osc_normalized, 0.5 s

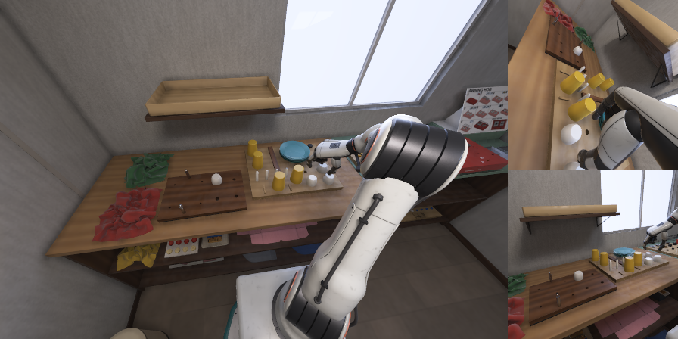R 578 -269 994, 21 -9 -97, 59 81 5, 50, tips 21 18 177, 21 115 178, 9 62 105, -14 57 93, -31 56 84. Base. Head -8 45. Camera 22 144 1590, 70 -10 -70, -14 -99 0

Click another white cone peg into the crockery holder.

[0.057, -0.485, -0.277, 0.012, 0.025, -0.089, 0.27, 0.000, 0.000, 0.000, 0.000, 0.000, 0.000, 0.000, 0.000, 0.000, 0.000, 0.000, 0.000, 0.000, 0.000, 0.000, 0.000, 0.000, 0.000, 0.000, 0.000]
